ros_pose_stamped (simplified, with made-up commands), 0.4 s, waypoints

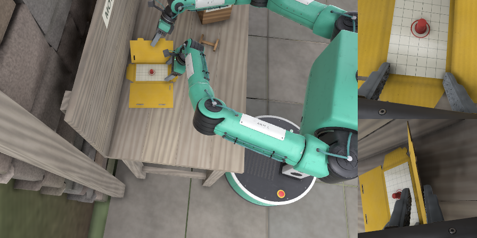R 807 -168 85, 36 54 -76, 22 -84 -50, 19. L 711 -84 17, 49 13 -86, 24 -97 0, 79. Base. Camera 492 543 1154, 8 -34 -94, -96 -29 2
right_pose: {position: {x: 0.8065, y: -0.1684, z: 0.0852}, orientation: {x: -0.936, y: -0.053, z: -0.210, w: 0.277}}
right_gripper: {position: 0.0192}
left_pose: {position: {x: 0.7114, y: -0.0839, z: 0.0172}, orientation: {x: -0.957, y: -0.118, z: -0.262, w: 0.035}}
left_gripper: {position: 0.0793}
base: {forward: 0.0000, left: 0.0000, turn_left: 0.000}

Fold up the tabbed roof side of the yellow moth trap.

right_pose: {position: {x: 0.8061, y: -0.1637, z: 0.0856}, orientation: {x: -0.934, y: -0.049, z: -0.218, w: 0.280}}
right_gripper: {position: 0.0002}
left_pose: {position: {x: 0.7113, y: -0.0836, z: 0.0102}, orientation: {x: -0.958, y: -0.118, z: -0.257, w: 0.035}}
left_gripper: {position: 0.0797}
base: {forward: 0.0000, left: -0.0001, turn_left: 0.000}
